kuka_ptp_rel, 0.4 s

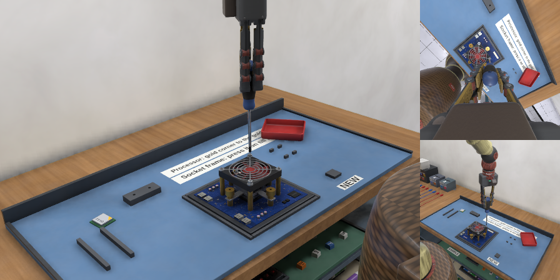R joints -11 2 29 100 0 49 -59, 522 100 261, 0 0 -100, 94 -34 0, 31. Torso joints 253. Camera -304 622 596, 80 -41 -43, -48 -88 -4

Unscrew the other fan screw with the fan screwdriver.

PTP_REL {A1 0.26, A2 -0.08, A3 0.08, A4 0.11, A5 0.23, A6 -0.06, A7 44.97}
GRIP(21.6)
